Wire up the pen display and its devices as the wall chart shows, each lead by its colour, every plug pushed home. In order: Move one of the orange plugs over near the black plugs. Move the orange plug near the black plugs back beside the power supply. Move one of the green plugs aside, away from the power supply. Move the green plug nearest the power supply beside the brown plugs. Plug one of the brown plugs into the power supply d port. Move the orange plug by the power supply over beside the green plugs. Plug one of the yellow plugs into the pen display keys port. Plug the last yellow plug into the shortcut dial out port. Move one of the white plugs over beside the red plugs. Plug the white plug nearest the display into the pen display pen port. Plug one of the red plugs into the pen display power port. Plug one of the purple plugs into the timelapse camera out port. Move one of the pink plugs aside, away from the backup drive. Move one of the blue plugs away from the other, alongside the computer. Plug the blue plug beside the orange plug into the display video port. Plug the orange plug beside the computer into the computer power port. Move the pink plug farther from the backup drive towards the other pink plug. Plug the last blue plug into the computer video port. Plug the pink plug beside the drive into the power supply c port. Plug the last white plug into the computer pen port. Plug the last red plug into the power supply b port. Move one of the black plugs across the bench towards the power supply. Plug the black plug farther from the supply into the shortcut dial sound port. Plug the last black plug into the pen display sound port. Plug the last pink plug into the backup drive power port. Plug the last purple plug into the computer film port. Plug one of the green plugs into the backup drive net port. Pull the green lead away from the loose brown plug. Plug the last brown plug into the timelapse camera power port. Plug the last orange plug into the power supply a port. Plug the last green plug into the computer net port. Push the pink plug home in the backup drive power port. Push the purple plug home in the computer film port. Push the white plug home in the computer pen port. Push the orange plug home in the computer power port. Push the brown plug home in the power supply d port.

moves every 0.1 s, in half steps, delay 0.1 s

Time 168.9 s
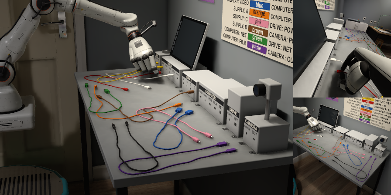C518 R513627718541591502504500400000t524552654i527580657m509564588r485562579l468560572e386544717

R523502506t501517492i502483490
Rt501519491i503481489
Rt502521489i504479487
R499496498t501516492i503483490m500500499r500500499
Rt500511494i501487492m500501498r500501498l500500499
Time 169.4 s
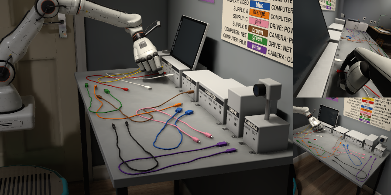C518 R516627719542591502504500400000t523552654i526580657m509564589r485562579l468560572e388546718

Rt501509496i502489494
Rm501500500r500500499l501500500
R500498500m500499501
R504496503
R506496503
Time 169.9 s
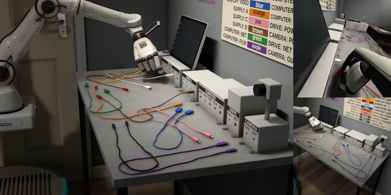C518 R516627719542591502504500400000t523552654i526580657m509564588r485562578l468560571e389547718

R509496504
R506498503
hold
hold
R499496498
R499494498
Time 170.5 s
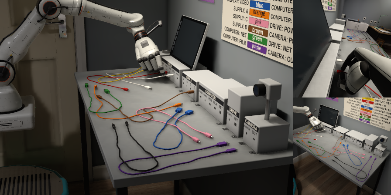C518 R518627720542591502504500400000t523552654i526580657m509564588r486562578l468560571e390548719

Rt499509496m500500501r500500501
hold
hold
R504498500
R510498501
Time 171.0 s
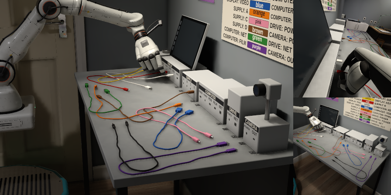C518 R518626720542591502504500400000t522552654i526580657m509564589r486562579l469560572e390548719

hold
Rt500510495i502488493
Rt501512494i503486492
Rt501514493i503484491
R500498500500500500500t502517492i504482489
R503498501t502519490i504480487
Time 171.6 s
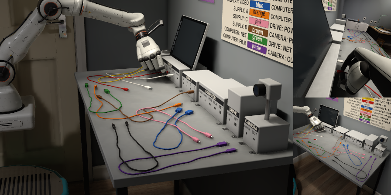C518 R519626720542591502504500400000t521552654i526580657m509564589r486562579l469560572e391549719

R504498503t503520489i505479486
hold
Rt503520490i504479487
hold
hold
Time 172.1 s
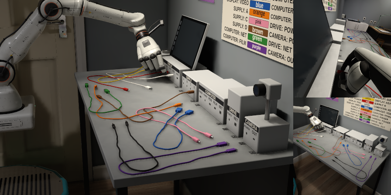C518 R520626720542591501504500400000t521553654i526580657m509564589r486562579l469560572e392549719

R506500503
R511500503
R509498504
hold
hold
hold
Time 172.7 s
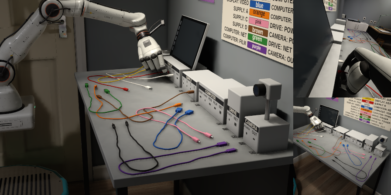C518 R521626721542591501504500400000t519553654i526580657m509564589r486562579l469560572e393550720

hold
hold
R506498503
R510500506
R510500506
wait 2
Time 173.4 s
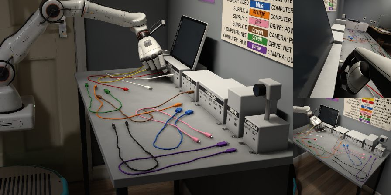C518 R521626721542591501503500400000t518554653i526580657m509564589r486562579l469560572e393551720

R510498506t508518491i505478486
R513500507
R510500506
hold
hold
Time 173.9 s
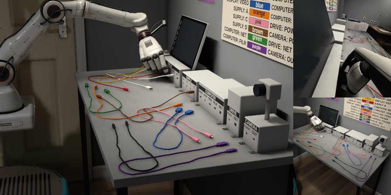C518 R522626721542591501503500400000t518553653i526580657m509564589r486562579l469560572e394552720

R510498506
R511498508
R511496508t509519490i504479487
hold
hold
R504496503t505509496i501489494
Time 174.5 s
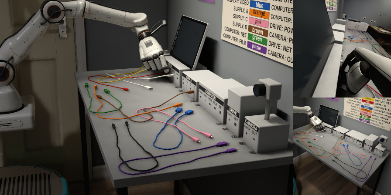C518 R523627721542591502503500400000t518554653i528580657m509564589r486562579l469560572e394552720

R499498498t500499500i499499500
R498498496i498501500
Rt500498500i499502500
Rt500498500i499502500
Rt500497500i499503500
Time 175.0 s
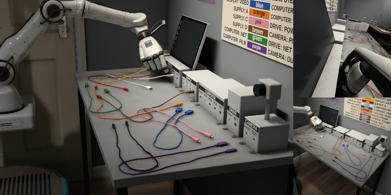C518 R523626721542591502504500400000t517552653i526582658m509564589r486562579l469560572e394551720

Rt503494501i499506499m500499506r500497504l501498505
Rt505496501i500504499m500499508r500498504l500498504
Rt505498501i500502499m500500508r500497509l501497508
Rt504500501m500500508r500499506l500499503
Rm500499507l502497505
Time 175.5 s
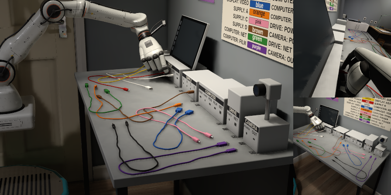C518 R523627721542591502504500400007t522547654i525587656m509563598r486558587l469557578e394551720

Rm500500503r500500503l501498504
Rm500500503r500500503
Rm500500503r500500503
R492490498t500499500i499501500r500500503l501501502
R471462493
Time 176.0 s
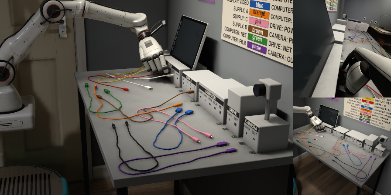C518 R522626721542591502504500400007t524547655i525587656m509562605r486558592l470554583e393551720

R445436486r500499502l500501501
R420438477
R409462470500496500500
R404478456500492500500
R407484446501490502500
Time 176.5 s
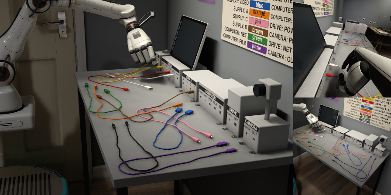C518 R504614715543590503507500400008t524546655i525588657m509562605r486557594l469555584e371535712

R411488441499488503500
R409490437499486503500
R410492439499484503500
R420492445499486503500
R452496467
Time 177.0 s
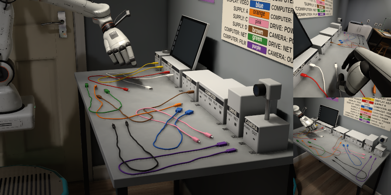C518 R480612699542590509520500402008t524546655i525588657m509562605r486557594l469555584e343527702

hold
R500500500
hold
hold
hold
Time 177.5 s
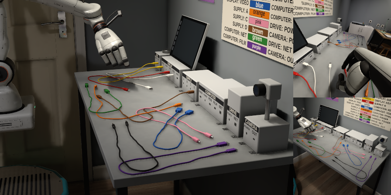C518 R476612697541591509522500402008t524546655i525588657m509562605r486557594l469555584e342527702

B500498500
B501494500
B501487500
B502480500
B502474500
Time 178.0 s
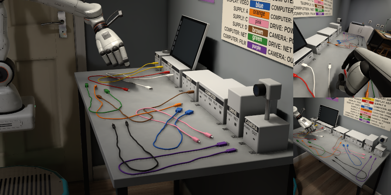C518 R477612693541591509521500402008t524546655i525588657m509562605r486557594l469555584e343527697

B503468500
B504462500
B505457500
B505453500
B505448500
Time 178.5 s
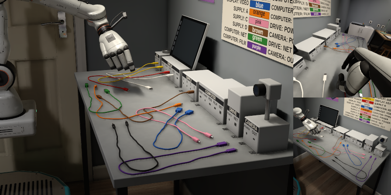C518 R484612674541591509522500402008t524546655i525588657m509562605r486557594l469555584e350527676

B505442499
B506438499
B506435500
B507434500
B507430500
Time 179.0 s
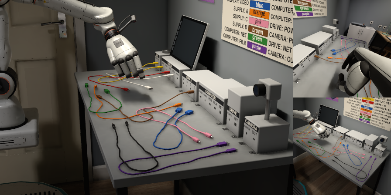C518 R495612643541591509521500402008t524546655i525588657m509562605r486557594l469555584e361527644

B507429500
B507429500
B507429499
B507428499
B507429500
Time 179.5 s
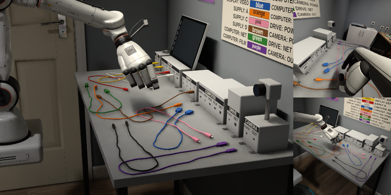C518 R507612605541591509521500402008t524546655i525588657m509562605r486557594l469555584e374527607

B507430500
B507431500
B507433500
B506437500
B506441499
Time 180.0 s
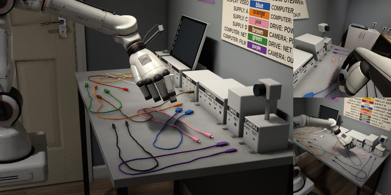C518 R520612569541591509521500402008t524546655i525588657m509562605r486557594l469555584e386527572

B505444499
B505448500
B505454500
B504460500
B503465500
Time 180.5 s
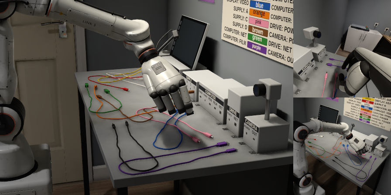C518 R529612542541591509521500402008t524546655i525588657m509562605r486557594l469555584e394527546

B503470500
B503476500
B502483500
B501489500
hold
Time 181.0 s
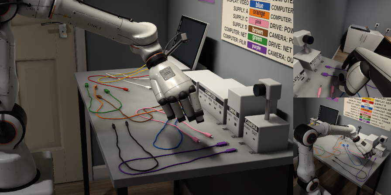C518 R533612529541591509521500402008t524546655i525588657m509562605r486557594l469555584e398527535

hold
hold
R525520480501488490500
R551540459506478481500
R550542457506478481500
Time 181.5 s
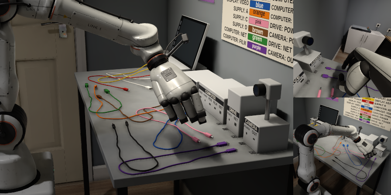C518 R537615527545589512527500404008t524546655i525588657m509562605r486557594l469555584e400527534

R539530467505484484500
R529522478504488486500
R520516482503492489500
hold
R502502495
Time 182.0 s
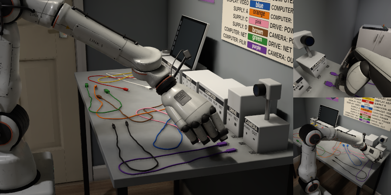C518 R547622520552582523539500408008t524546655i525588657m509562605r486557594l469555584e404528534

R500498500499500498500
hold
hold
R526516506501506502500
R551534514502510504500
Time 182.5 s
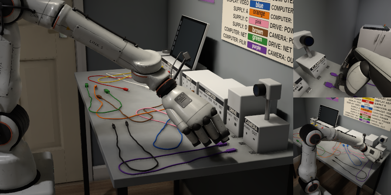C518 R547622520553582522539500408008t524546655i525588657m509562605r486557594l469555584e407528534

R549542515502508504500
R533536512503506501500
R516528505502504499500
R505524502
R500518500
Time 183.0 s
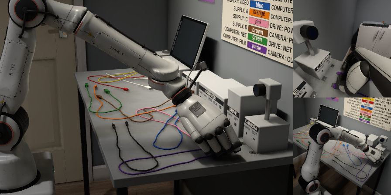C518 R557632523552583521533503406008t524546655i525588657m509562605r486557594l469555584e419531535

R497512499
R497506499
Rt500499500
Rt499499500
hold
Rt499502501i500497500
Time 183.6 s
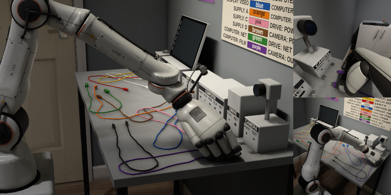C518 R557634523552583521533503406008t525546654i525588657m509562605r486557594l469555584e420531535

Rt499504501i501495500
hold
Rt499504500i501495500
Ri500495500
Rt498503500i500495500
